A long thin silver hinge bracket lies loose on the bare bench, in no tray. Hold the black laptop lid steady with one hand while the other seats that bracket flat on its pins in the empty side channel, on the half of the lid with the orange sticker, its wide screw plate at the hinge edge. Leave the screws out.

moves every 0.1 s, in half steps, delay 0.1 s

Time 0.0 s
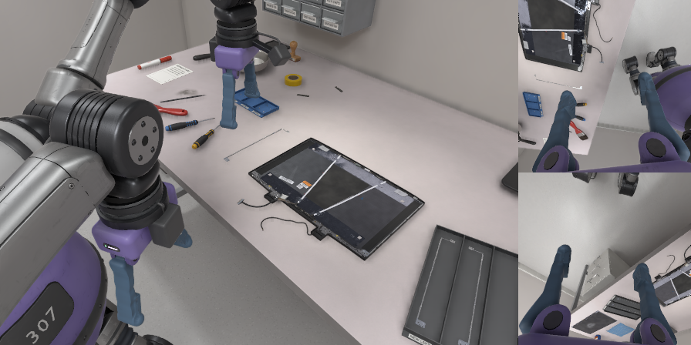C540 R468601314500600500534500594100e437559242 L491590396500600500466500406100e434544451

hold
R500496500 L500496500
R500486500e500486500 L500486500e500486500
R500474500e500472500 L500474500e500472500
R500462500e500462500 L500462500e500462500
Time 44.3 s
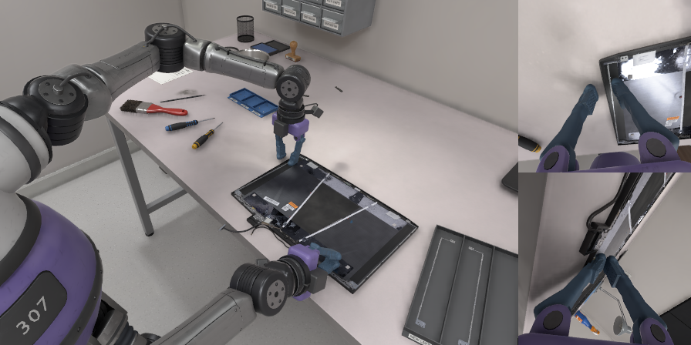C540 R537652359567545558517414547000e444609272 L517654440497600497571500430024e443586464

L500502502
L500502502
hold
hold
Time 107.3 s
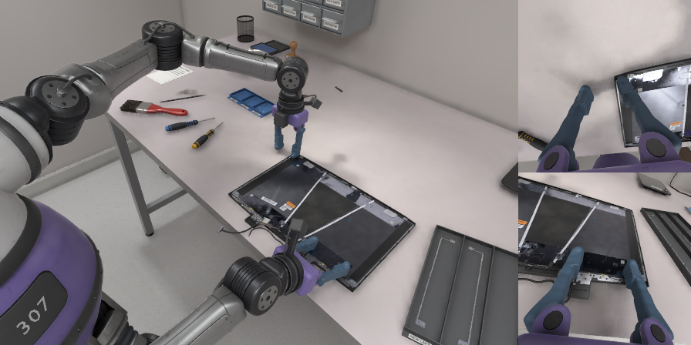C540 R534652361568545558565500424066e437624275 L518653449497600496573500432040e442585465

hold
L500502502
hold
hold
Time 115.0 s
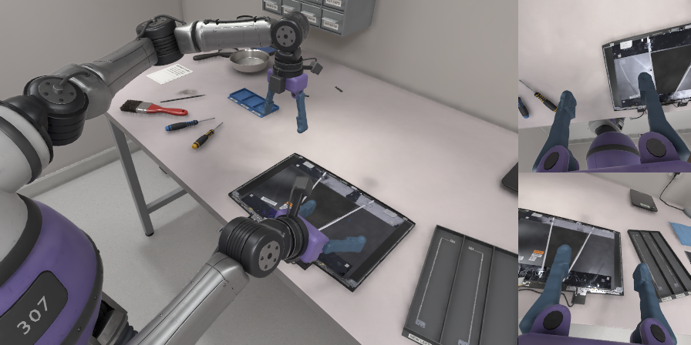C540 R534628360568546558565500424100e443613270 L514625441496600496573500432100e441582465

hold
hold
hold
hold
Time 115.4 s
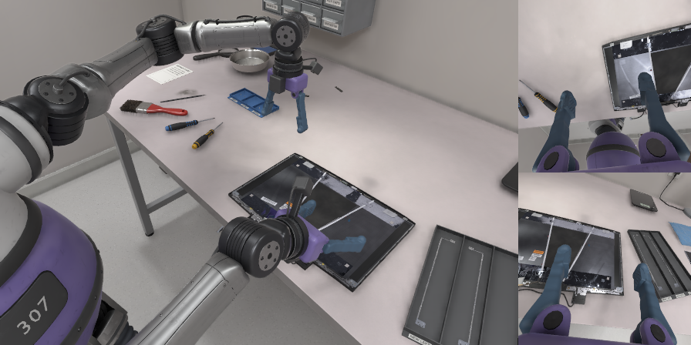C540 R534628360568546558565500424100e443613270 L514625441496600496573500432100e441582465

done
